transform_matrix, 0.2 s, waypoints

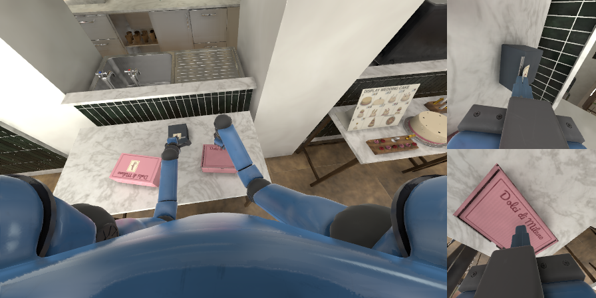R 530 4 135, 5 0 -100, 85 -52 4, 0. L 604 291 97, 81 15 -57, 56 11 82, 0. Base. Head 0 60. Camera 98 1 865, 49 0 -87, 0 -100 0
right matrix: 0.523 0.851 0.052 0.530 0.852 -0.524 -0.001 0.004 0.027 0.045 -0.999 0.135; gripper: 0.000
left matrix: -0.184 0.562 0.806 0.604 0.983 0.108 0.148 0.291 -0.004 0.820 -0.572 0.097; gripper: 0.000
base: 0.000 0.000 0.000
head: 0.001 1.052

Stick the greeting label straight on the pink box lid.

right matrix: 0.523 0.851 0.053 0.529 0.852 -0.524 0.000 0.003 0.028 0.046 -0.999 0.135
left matrix: -0.175 0.562 0.808 0.582 0.985 0.104 0.141 0.282 -0.005 0.821 -0.571 0.125
head: -0.002 1.051
